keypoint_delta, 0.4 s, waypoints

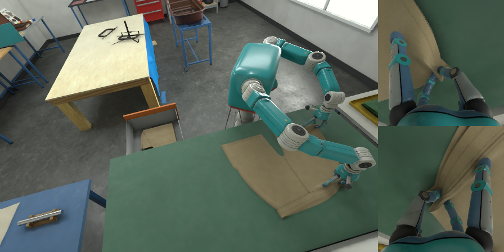R 655 943 359, 6 100 -5, -23 6 97, 1, tips 0 -6 123, 84 0 118, 0 8 123, -79 0 121. L 691 931 722, -11 99 -6, -21 3 98, 1, tips 0 -1 121, 85 0 118, 0 -15 122, -81 0 120. Base. Camera 1190, -9 76 65, 99 12 0

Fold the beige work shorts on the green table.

R483481509524493483526496474t500524482i501500500m500468473r503500501 L497465508488497477487495486t500480483i500500500m500532477r496500497 B500500500
